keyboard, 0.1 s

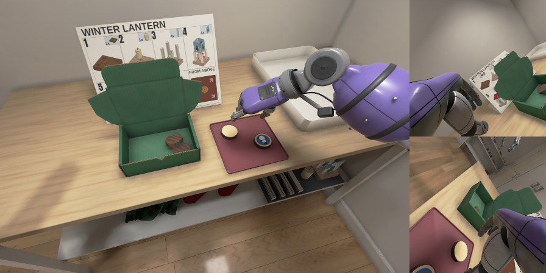R 123 393 389, -6 92 39, -99 0 -15, 47, tips 15 4 124, 15 89 125, 6 43 74, -10 40 66. L -383 259 161, 9 87 49, -17 50 -85, 30, tips 15 -24 124, 21 -70 125, 4 -69 125, -12 -70 122. Base. Head -14 51. Camera 508, 0 78 63, 100 0 0

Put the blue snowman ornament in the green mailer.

R> d17 f6 s3 e1 L> x1
